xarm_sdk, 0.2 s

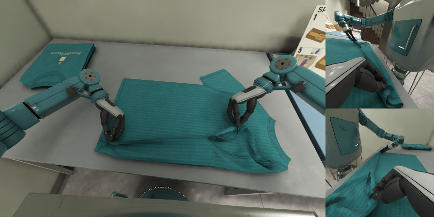R 412 -257 55, -64 4 -77, 10 99 -3, 0, tips 14 35 125, 22 48 125, 4 49 125. L 337 199 37, -82 5 -57, 6 100 0, 0, tips 12 -38 125, 22 -50 126, 4 -53 127. Base. Head 3 56. Camera 162 4 494, 56 3 -83, 5 -100 0
right.set_servo_cartesian([412.3, -257.4, 54.9, -177.8, -39.7, 173.0])
right.set_gripper_position(0)
right.move_thumb(14.1, 35.4, 124.8)
right.move_index(21.8, 48.2, 125.0)
right.move_middle(3.7, 48.8, 125.0)
left.set_servo_cartesian([336.8, 199.5, 37.3, -179.7, -55.1, 176.3])
left.set_gripper_position(0)
left.move_thumb(12.0, -38.3, 125.4)
left.move_index(21.7, -50.3, 125.5)
left.move_middle(4.4, -53.1, 126.6)
base.move(0.0, 0.0, 0.0)
head.move(3.1, 56.0)

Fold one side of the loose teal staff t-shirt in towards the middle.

right.set_servo_cartesian([417.4, -258.1, 44.9, -178.4, -39.8, 173.8])
right.move_thumb(19.4, 74.0, 105.8)
right.move_index(17.2, 23.2, 111.3)
right.move_middle(5.3, 36.4, 117.6)
left.set_servo_cartesian([339.7, 199.6, 33.5, -179.6, -55.6, 176.2])
left.move_thumb(19.9, -79.0, 104.6)
left.move_index(18.3, -26.9, 113.1)
left.move_middle(4.9, -38.5, 118.3)
base.move(0.2, -0.1, 0.0)
head.move(3.3, 56.0)
